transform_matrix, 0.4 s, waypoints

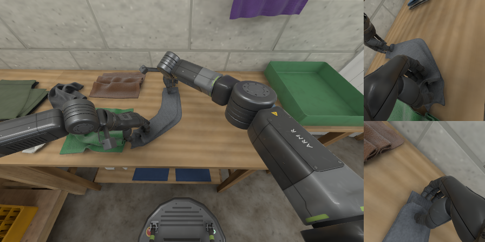R 694 69 806, 1 0 -100, 100 6 1, 41, tips 15 19 125, 21 75 125, 4 74 125, -13 74 121, -27 77 109. L 410 171 806, 0 0 -100, -66 75 1, 41, tips 15 -19 124, 21 -75 125, 4 -75 125, -12 -74 122, -28 -77 109. Base. Head 0 46. Camera 143 3 1272, 59 0 -81, 0 -100 0
right matrix: -0.063 0.998 0.006 0.694 0.998 0.063 0.001 0.069 0.001 0.006 -1.000 0.806; gripper: 0.041; thumb: 0.015 0.019 0.125; index: 0.021 0.075 0.125; middle: 0.004 0.074 0.125; ring: -0.013 0.074 0.121; little: -0.027 0.077 0.109
left matrix: -0.750 -0.661 -0.005 0.410 -0.661 0.750 0.003 0.171 0.001 0.006 -1.000 0.806; gripper: 0.041; thumb: 0.015 -0.019 0.124; index: 0.021 -0.075 0.125; middle: 0.004 -0.075 0.125; ring: -0.012 -0.074 0.122; little: -0.028 -0.077 0.109
base: 0.000 0.000 0.000
head: 0.001 0.799

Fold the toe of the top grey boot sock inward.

right matrix: -0.063 0.998 -0.002 0.689 0.998 0.063 0.000 0.057 0.000 -0.002 -1.000 0.882; index: 0.021 0.076 0.125; ring: -0.013 0.075 0.121
left matrix: -0.756 -0.655 0.003 0.406 -0.655 0.756 0.002 0.174 -0.004 0.000 -1.000 0.862; middle: 0.004 -0.074 0.125; ring: -0.012 -0.075 0.121
head: -0.002 0.798
